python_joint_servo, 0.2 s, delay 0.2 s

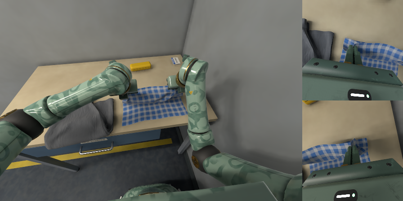R joints 33 -7 -9 114 122 136 133, 549 -163 914, 52 2 -85, 5 -100 0, 2. L joints 68 22 -68 109 76 -123 116, 535 72 917, 52 2 -85, 5 -100 0, 2. Torso joints 289. Base. Head -6 52. Camera 161 -7 1317, 62 -6 -78, -10 -100 0
right.servo_j([0.578, -0.115, -0.159, 1.985, 2.137, 2.372, 2.320])
right.gripper.move(0.002)
left.servo_j([1.191, 0.386, -1.186, 1.906, 1.329, -2.155, 2.031])
left.gripper.move(0.002)
torso.move(0.289)
base.move(0.000, 0.000, 0.000)
head.move(-0.100, 0.902)

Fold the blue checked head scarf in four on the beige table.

right.servo_j([0.501, -0.140, -0.150, 2.042, 2.187, 2.237, 2.350])
right.gripper.move(0.000)
left.servo_j([1.158, 0.400, -1.218, 1.961, 1.230, -2.144, 2.059])
left.gripper.move(0.000)
